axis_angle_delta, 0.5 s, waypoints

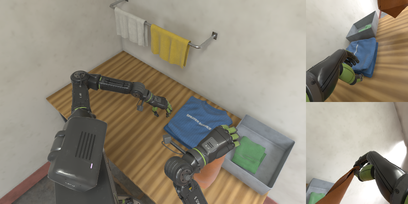R 503 -55 1318, 78 18 -60, 59 13 80, 0, tips 16 44 122, 21 60 125, 4 59 125, -12 54 121, -27 56 109. L 441 333 975, 13 -7 -99, -90 41 -14, 39, tips 15 -20 124, 21 -74 125, 4 -74 125, -12 -74 122, -28 -76 109. Base. Camera 147 -311 1924, 22 61 -76, 94 -35 0

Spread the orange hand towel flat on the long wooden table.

right position: -0.3 3.4 4.8; rotation: 0.23 -0.93 -0.28 1.9; gripper: 0.0; thumb: 0.1 1.2 -0.5; index: -0.1 -1.1 -0.4; middle: 0.0 -0.5 -0.2; ring: 0.0 0.0 0.0; little: 0.0 0.0 0.0
left position: 0.0 0.0 0.0; gripper: 4.0; thumb: 0.0 0.0 0.0; index: 0.0 0.0 0.0; middle: 0.0 0.0 0.0; ring: 0.0 0.1 0.0; little: 0.0 0.0 0.0
base: 0.0 0.0 0.0
